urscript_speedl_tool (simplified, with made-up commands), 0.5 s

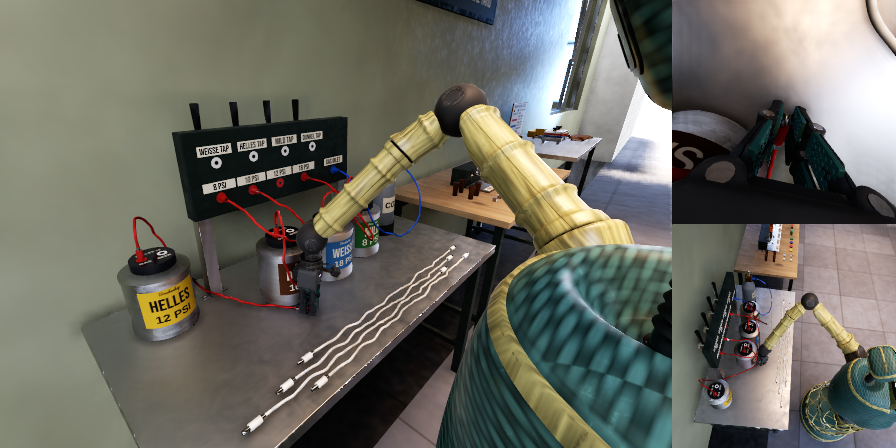R -81 616 805, -7 100 2, -21 0 -98, 14. Base. Camera 638, 0 39 92, 100 0 0

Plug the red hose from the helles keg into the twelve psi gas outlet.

speedl(in_tool([0.043, -0.003, -0.018, -0.02, 0.00, -0.20]), a=5)
rq_move(254)
set_base([0.000, 0.000, 0.000])
